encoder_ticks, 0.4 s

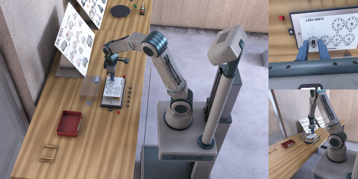R joints 8 21 -28 113 12 50 -38, 438 -233 94, -1 0 -100, 8 100 0, 23. Torso joints 486. Base. Camera 309 1080 1489, 0 -66 -75, -100 -2 2
2145,2289,1731,3329,2190,2614,1611,23,486,0,0,2048

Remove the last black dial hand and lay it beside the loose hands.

2136,2313,1720,3330,2215,2594,1592,23,486,0,0,2048
